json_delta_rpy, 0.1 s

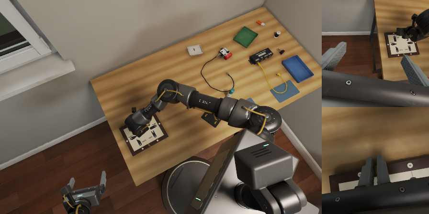R 607 -113 30, 51 -27 -82, -46 -89 0, 8. L 509 242 377, 50 -50 -71, -70 -71 0, 110. Base. Camera 260 101 1188, 20 -30 -93, -84 -55 -1

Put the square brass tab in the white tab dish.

{"right": {"position": {"x": 0.0, "y": 0.1, "z": 3.3}}}
